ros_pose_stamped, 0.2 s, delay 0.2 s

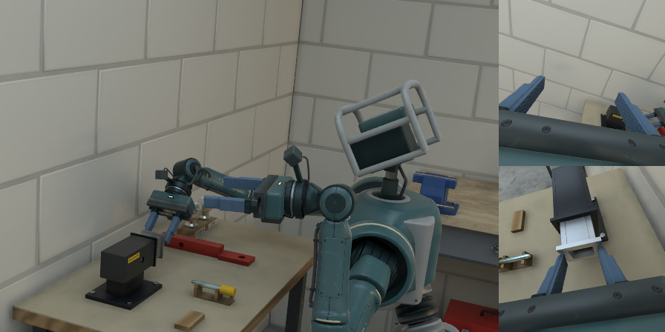R 579 16 99, 13 74 -66, 98 -18 -1, 48. L 332 463 369, 100 -6 -7, -6 -100 4, 110. Base. Camera 73 1705 733, 16 -96 -24, -98 -19 9
right_pose: {position: {x: 0.5790, y: 0.0161, z: 0.0989}, orientation: {x: -0.702, y: -0.582, z: -0.313, w: 0.265}}
right_gripper: {position: 0.0480}
left_pose: {position: {x: 0.3316, y: 0.4635, z: 0.3691}, orientation: {x: 0.731, y: -0.006, z: 0.681, w: 0.036}}
left_gripper: {position: 0.1100}
base: {forward: 0.0000, left: 0.0000, turn_left: 0.000}

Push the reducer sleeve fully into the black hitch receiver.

right_pose: {position: {x: 0.5843, y: 0.0485, z: 0.0971}, orientation: {x: -0.702, y: -0.582, z: -0.313, w: 0.265}}
left_pose: {position: {x: 0.3316, y: 0.4638, z: 0.3689}, orientation: {x: 0.731, y: -0.006, z: 0.681, w: 0.036}}
base: {forward: -0.0001, left: 0.0000, turn_left: 0.000}
